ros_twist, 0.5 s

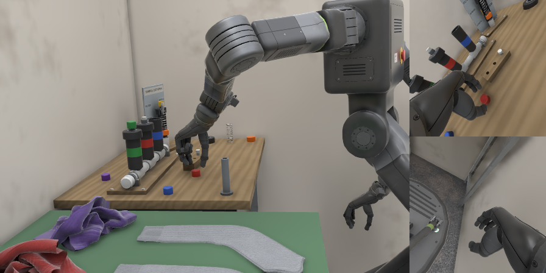R 59 -280 477, 0 0 -100, 100 0 0, 40, tips 15 20 124, 21 74 126, 4 75 125, -12 75 122, -28 77 109. L 406 279 844, 0 0 -100, -99 15 0, 39, tips 15 -20 124, 24 -74 126, 7 -74 125, -10 -40 66, -21 -39 60. Base. Camera -281 1353 1180, 51 -84 -20, -86 -51 -6

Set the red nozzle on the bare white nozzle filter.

right_twist: {linear: {x: 0.000, y: 0.000, z: 0.000}, angular: {x: 0.00, y: 0.00, z: 0.00}}
right_gripper: {position: 0.040}
right_thumb: {thumb_x: 0.000, thumb_y: 0.000, thumb_z: 0.000}
right_index: {index_x: 0.000, index_y: 0.000, index_z: 0.000}
right_middle: {middle_x: 0.000, middle_y: 0.000, middle_z: 0.000}
right_ring: {ring_x: 0.000, ring_y: 0.000, ring_z: 0.000}
right_little: {little_x: 0.000, little_y: 0.000, little_z: 0.000}
left_twist: {linear: {x: 0.000, y: 0.000, z: -0.044}, angular: {x: 0.00, y: 0.00, z: -0.02}}
left_gripper: {position: 0.019}
left_thumb: {thumb_x: 0.000, thumb_y: -0.012, thumb_z: 0.000}
left_index: {index_x: 0.000, index_y: 0.018, index_z: -0.001}
left_middle: {middle_x: 0.000, middle_y: 0.016, middle_z: 0.000}
left_ring: {ring_x: 0.000, ring_y: 0.000, ring_z: 0.000}
left_little: {little_x: 0.000, little_y: 0.000, little_z: 0.000}
cmd_vel: {linear: {x: 0.000, y: 0.000}, angular: {z: 0.000}}
